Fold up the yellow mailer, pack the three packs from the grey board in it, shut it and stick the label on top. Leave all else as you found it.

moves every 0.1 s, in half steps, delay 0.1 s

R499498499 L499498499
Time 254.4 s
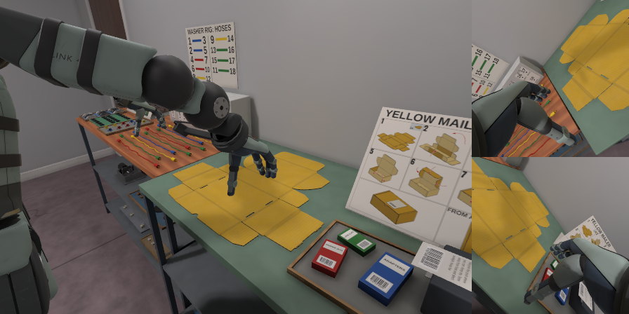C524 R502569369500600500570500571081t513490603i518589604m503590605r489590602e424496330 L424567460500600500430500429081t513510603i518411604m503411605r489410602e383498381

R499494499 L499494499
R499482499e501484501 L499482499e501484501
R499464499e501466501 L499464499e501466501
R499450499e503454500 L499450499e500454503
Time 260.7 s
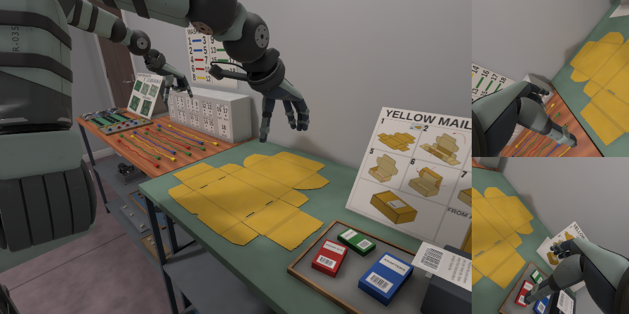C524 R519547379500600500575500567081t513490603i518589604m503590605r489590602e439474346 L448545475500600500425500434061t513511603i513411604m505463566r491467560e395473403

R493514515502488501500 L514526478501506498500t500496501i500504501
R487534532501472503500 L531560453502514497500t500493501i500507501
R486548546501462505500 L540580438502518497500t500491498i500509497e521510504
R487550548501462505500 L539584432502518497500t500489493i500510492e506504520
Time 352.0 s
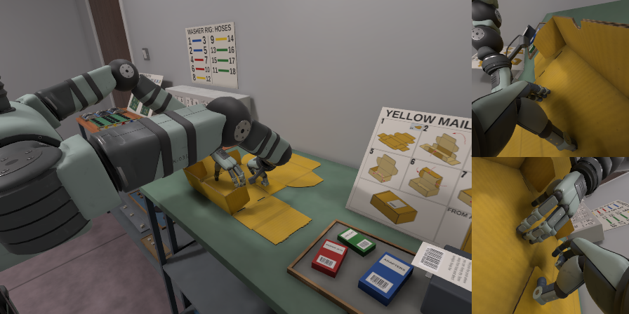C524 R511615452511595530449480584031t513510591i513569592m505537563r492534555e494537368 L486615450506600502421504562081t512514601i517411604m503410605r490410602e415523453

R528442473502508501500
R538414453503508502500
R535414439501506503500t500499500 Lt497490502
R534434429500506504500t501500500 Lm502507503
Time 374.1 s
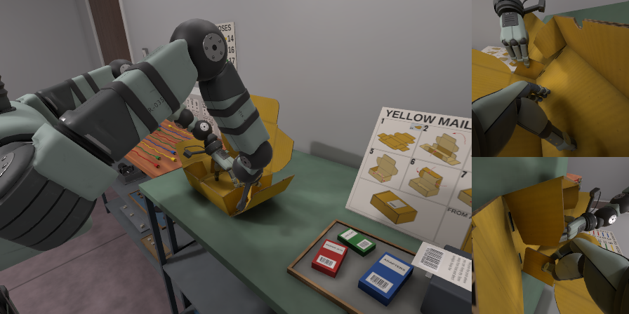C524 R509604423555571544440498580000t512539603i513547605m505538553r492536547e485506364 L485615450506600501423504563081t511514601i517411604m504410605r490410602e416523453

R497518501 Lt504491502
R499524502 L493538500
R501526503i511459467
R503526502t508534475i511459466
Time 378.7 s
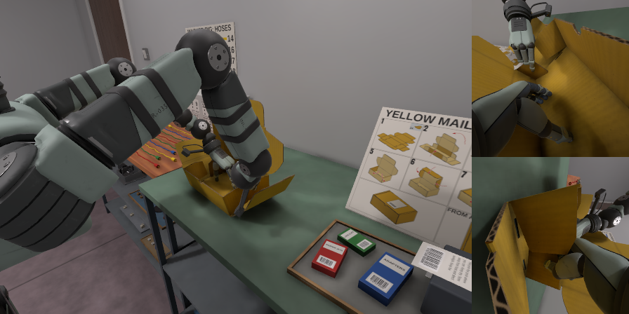C524 R507607424554571545439496579000t513545600i513553606m506539553r492536547e487510365 L483613449504600500421503561069t512501605i517420606m503418605r490418602e415522453

R511532497 L474404496490476501500t500497500i500504500m500505500r500504500
L470416488493472500500t500498500i501504500m500505500r500504500
L471440482494468494500t500492500i500503500m500502500r500503500
L470460477496464491500t502473495i500514499m500507499
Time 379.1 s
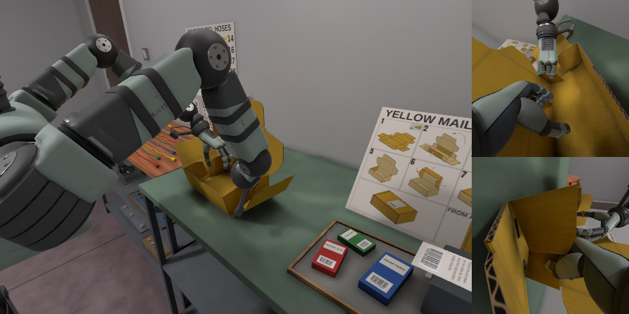C524 R507607424554571545439496579000t513546600i513553606m506539553r492536547e487510365 L477595448506600496411507545054t512494605i518427606m503426605r490426602e404505452

L470470472496464491500t500500499i500501500m500502500
L471476471496464491500t500507500
R513532498 L474484470496464491500
L475494468496462491500
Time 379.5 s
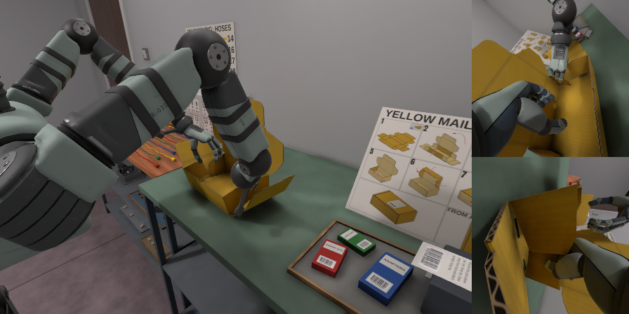C524 R507607424554571545439496579000t513546600i513553606m506539553r492536547e487510365 L470588442515599496403516520046t513488604i518430606m503429605r490428602e394495450

L477504465498462492500
L483516462500462493500
L491528462501462494500t500501500
L501542468502466497500
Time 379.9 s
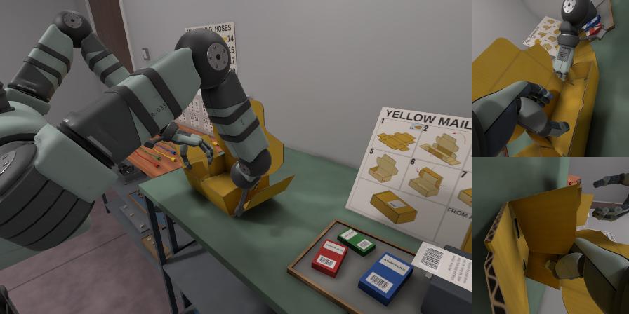C524 R507607424554571545439496579000t513546600i513553606m506539553r492536547e487510365 L465589434522598500403522492050t513492604i518429605m503429605r490428602e393491447

L512556484501470498500
L522552499501478498500
L528532512500486500500
L529514522500492500500
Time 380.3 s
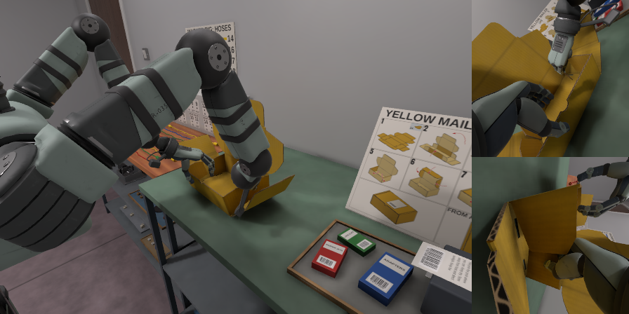C524 R507607424554571545439496579000t513546600i513553606m506539553r492536547e487510365 L467599431524597505406524474051t513492604i518429605m503429605r490428602e407494440

L533506527500494500500
L529506522
L518504513
hold
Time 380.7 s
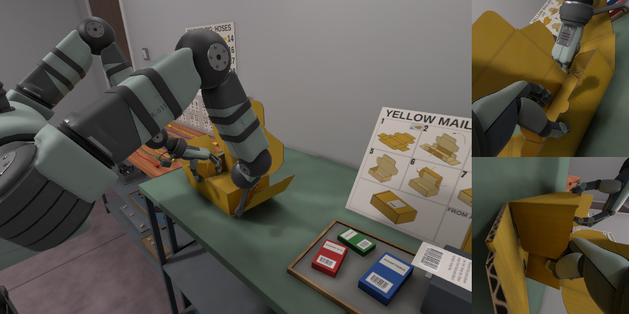C524 R507607424554571545439496579000t513546600i513553606m506539553r492536547e487510365 L472600436523597506407524471052t513494604i518429605m503429605r490428602e411496439

Lt499498500
Lt499498500
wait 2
Lt499497500
hold
L508506502
L510506503
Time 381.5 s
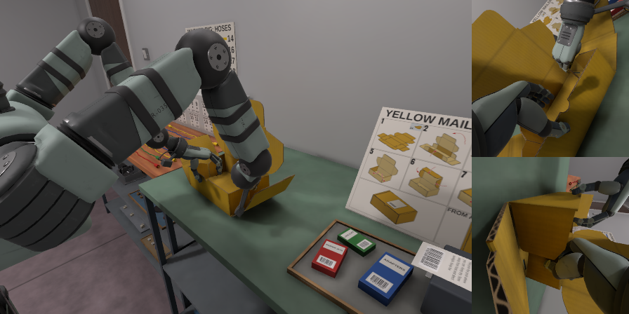C524 R507607424554571545439496579000t513546600i513553606m506539553r492536547e487510365 L472599436524597506407524471051t513493604i518429605m503429605r490428602e410496440

L510506503
hold
Lt499497500
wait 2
R511532497498500496500
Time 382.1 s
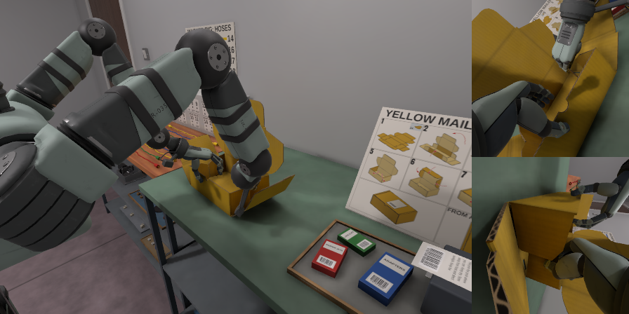C524 R507607424554571545439496579000t513546600i513553606m506539553r492536547e487510365 L473600436523597506407524471051t512493604i518429605m503429605r490428602e411497440

R511534497501500491500
R508534498503500488500
R508534498503500488500
R505502503497500505500
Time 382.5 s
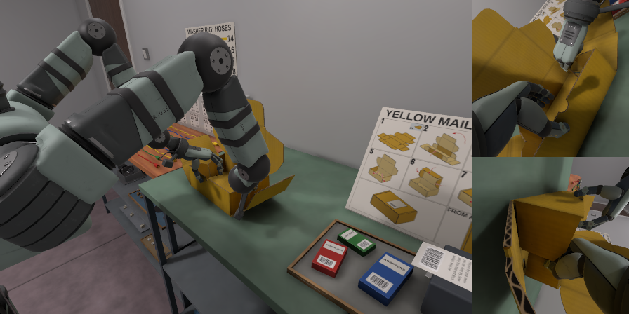C524 R507607424558565548439496579000t513546600i513553606m506538553r492536547e488511365 L473600436523597506407524471051t512493604i518429605m503429605r490428602e411497440

hold
hold
hold
hold
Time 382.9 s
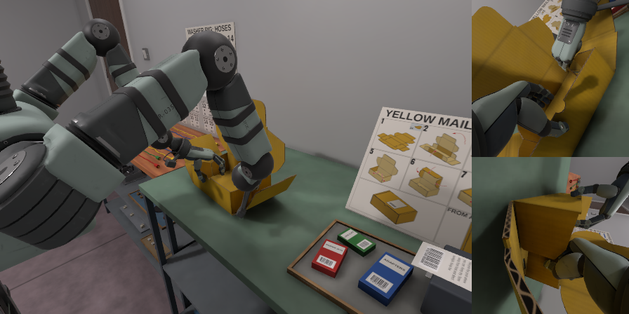C524 R509607424556568547440495579000t514545600i513553606m506538553r492536547e488510365 L475601437523597506407524471050t512491604i518429605m503429605r490428602e411497440

hold
R496504500498498503500 Lt501499500
R496504500494498506500
R497504498495500504500
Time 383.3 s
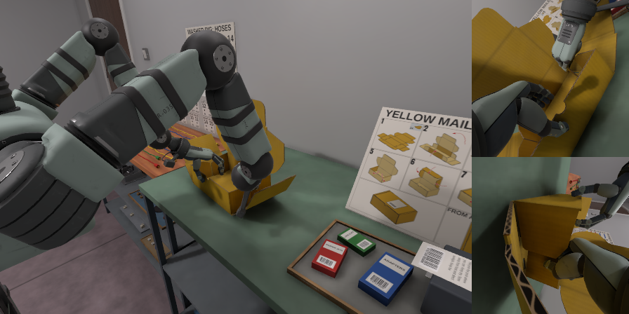C524 R509607424556569547439495579000t514545600i513553606m506538553r492536547e487510365 L474600437523597506407524471050t512491604i518429605m503429605r490428602e411497439

Lt501500500
hold
hold
hold
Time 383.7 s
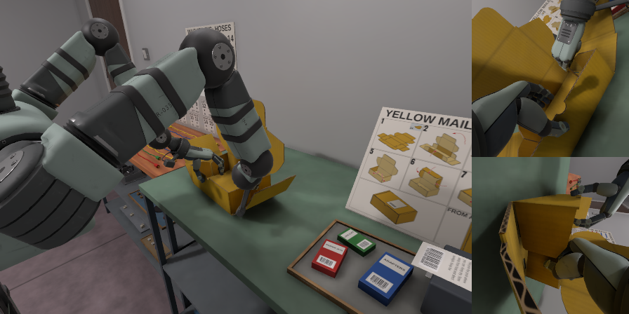C524 R508607424555570546440496580000t514545600i513553606m506538553r492536547e487509365 L474600437523597506407524471050t513492604i518429605m503429605r490428602e411497440

R496508500
R496510500
R496512500
R497514498 Lt500501500
R497516498
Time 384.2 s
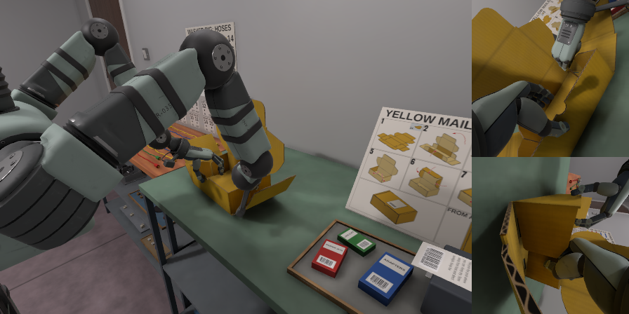C524 R508607424555569546440495580000t513545600i513553606m506538553r492536547e487510365 L474600436523597506407524471050t513492604i518429605m503429605r490428602e411497440

hold
hold
hold
R497516498 L481470512499510502500t500499500
L462438524500518504500
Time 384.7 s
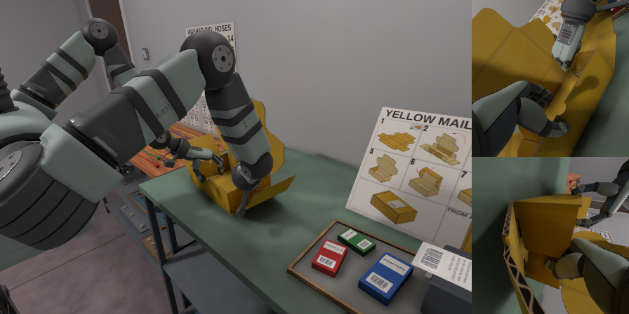C524 R508607424555569546440495580000t513545600i513553606m506538553r492536547e487510365 L474600436523597506407524472051t513493604i518429605m503429605r490428602e408495441

L458416538500518504500
L463418545499514506500
L462440559497510505500
L455468571499508506500
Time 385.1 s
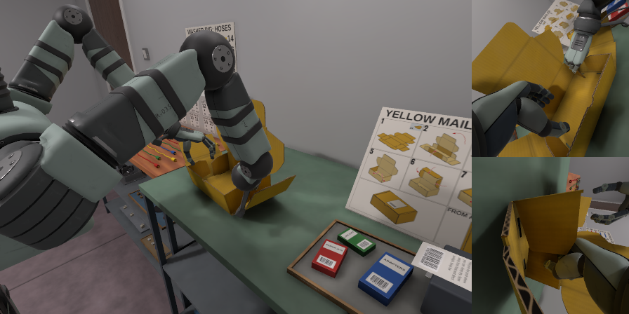C524 R508607424555569546440495580000t513545600i513553606m506538553r492536547e488510365 L466586443521598503404521482051t513492604i518429605m503429605r490428602e392487442

L448486585500508504500
L446492593499506502500
R497518498 L443496597499504502500
R497516498 L445496595501504503500
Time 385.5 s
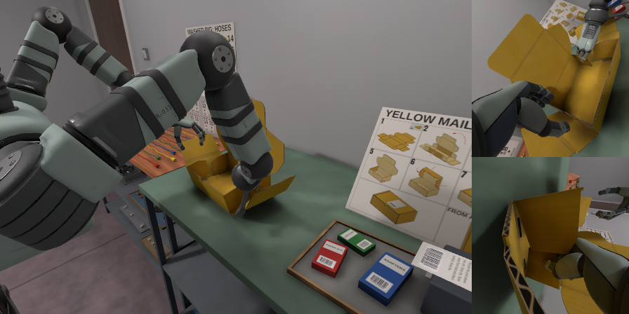C524 R508607424555569546440495580000t513545600i513553606m506538553r492536547e488510365 L454581462518598500402518487051t513492604i518429605m503429605r490428602e372489450

L447496594501504503500
L448498593499506502500
L453498584499506502500
L460500569501504503500
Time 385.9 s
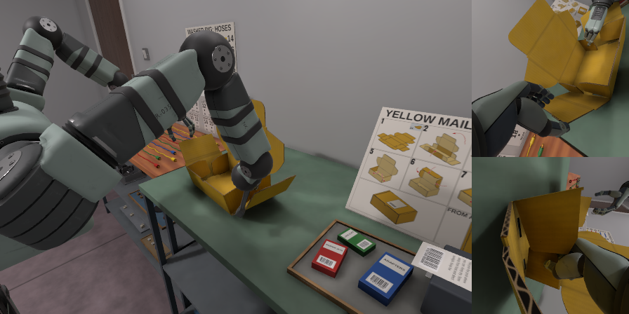C524 R508607424555569546440495580000t513545600i513553606m506538553r492536547e487510365 L445580480517599500402517490051t513492604i518429605m503429605r490428602e365492454

L475508541502498501500
L490522513502492501500
L503548490500486500500
L507566481499482502500e517526522
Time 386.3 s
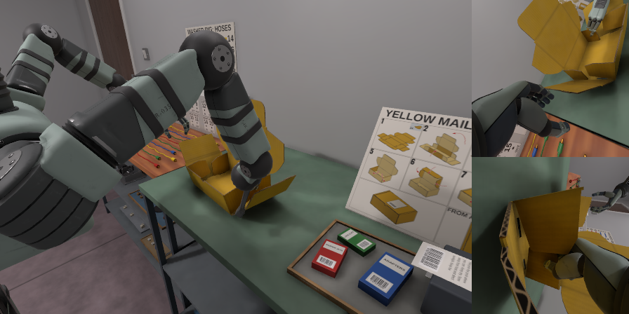C524 R508607424556569546440495580000t513545600i513553606m506538553r492536547e487510365 L439584489516599500402516488051t513492604i518429605m503429605r490428602e363497457

L505550484
hold
L502500497
hold
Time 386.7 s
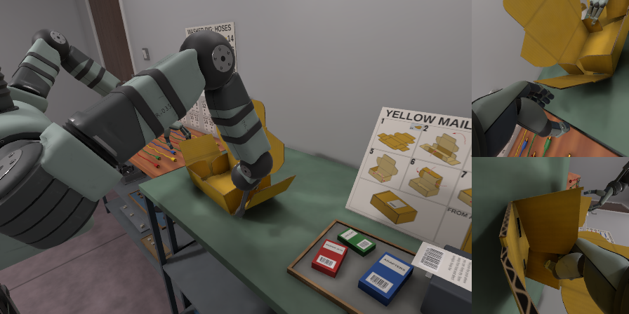C524 R508607424556569546440495580000t513545600i513553606m506538553r492536547e487510365 L439592487515599501403515482051t513492604i518429605m503429605r490428602e365499459

hold
hold
L499498497
L498496496
hold
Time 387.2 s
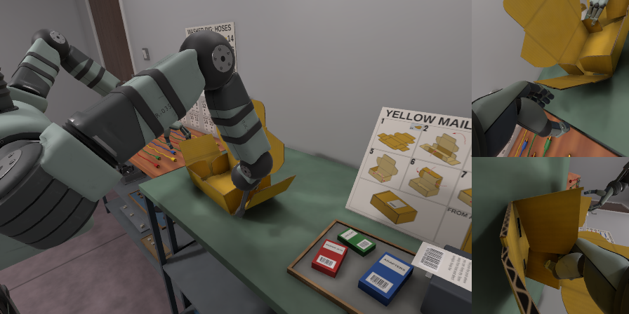C524 R508607424556569546440495580000t513545600i513553606m506538553r492536547e487510365 L439592487515599501403515482051t513492604i518429605m503429605r490428602e365499459

hold
hold
L517492475505496496500
L534486453507492492500
L544490435505486491500
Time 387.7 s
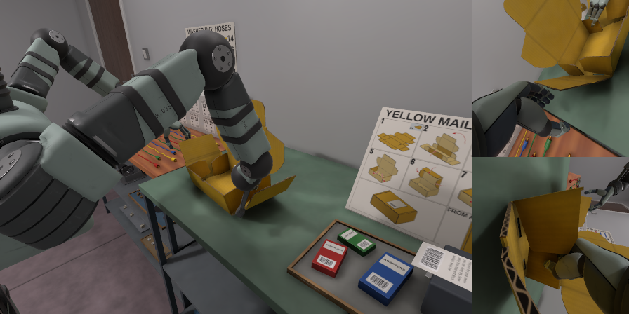C524 R508607424556569546440495580000t513545600i513553606m506538553r492536547e488510365 L441591484517598503404518480051t513492604i518429605m503429605r490428602e366497458

L545500429503482490500
L541504424505482489500
L539502421504482486500
L536504421505484489500
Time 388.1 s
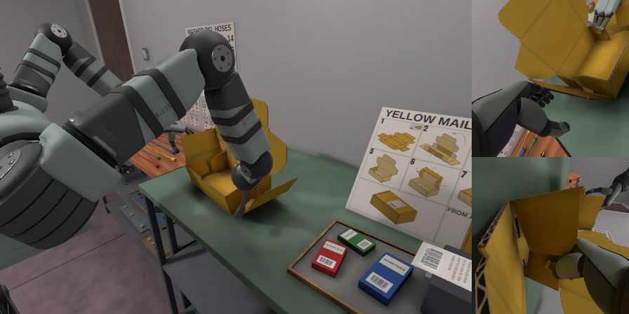C524 R509607424556569546440495580000t514545600i513553606m506538553r492536547e488510365 L450590470524597509408526469051t513492604i517429605m503429605r490428602e373495456

L535510423505488489500
R494520499 L530520427505490491500
R491520499 L523526435505492496500
R490520501 L517528449503498499500
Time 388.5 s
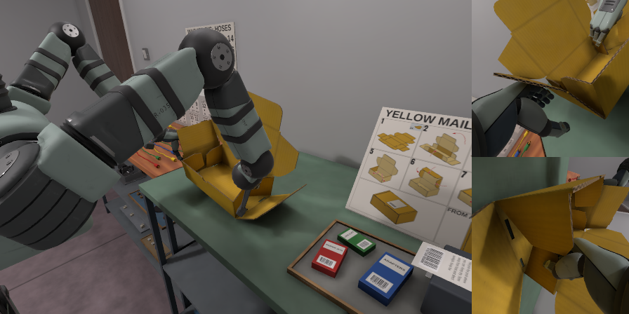C524 R509606424556569546440495580000t514545601i513552606m506538553r492536547e488510364 L455592457531594513414533462051t513492604i518429605m503429605r490428602e383496455

R488520500 L512528465501506505500
R487518502 L518526490497518512500i502498500
R488516500 L527520509495530520500i502497500
L528514519495536523500i503494500
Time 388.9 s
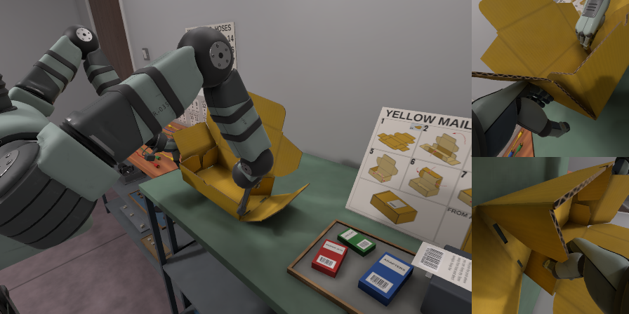C524 R509605424556569546440495580000t515544601i513552605m506538553r492536547e487509364 L457597452530595512413532464049t513492604i515433605m503429605r490428602e390499455

L524510519495538523500i504492500
L516508512497540520500i505490500
L506506506499542518500i505489500
L499506502500542516500i505488499
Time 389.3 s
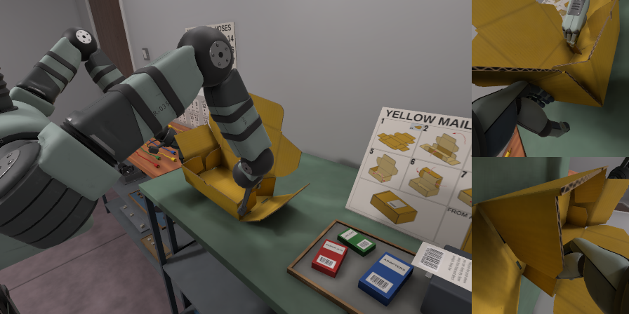C524 R510605424557569545441496580000t516543601i513551605m506538553r492536547e487509364 L459600457519598503402519489048t513492604i515434605m503429605r490428602e387500457

L497504501502542515500i506488499
L498502499502542515500i506488499
L502502497502542515500i506488499
L508502498503540514500
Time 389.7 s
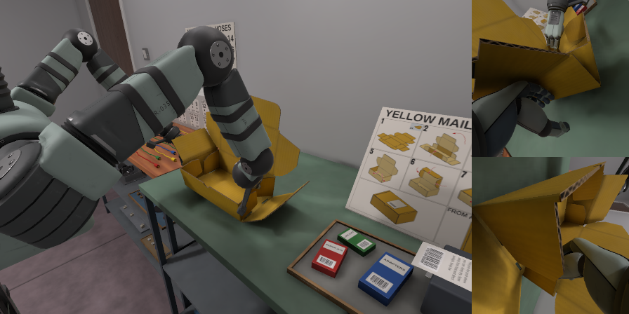C524 R510606424557569545441496580000t516543601i513551605m506538553r492536547e487509364 L457602458509600499402509516050t513492604i519430605m503429605r490428602e388500457

L516504500503540514500i503490499
R488516500 L525504501505542515500
L535504500507542516500m501497500
L550506491508540517500i501496499m501495500
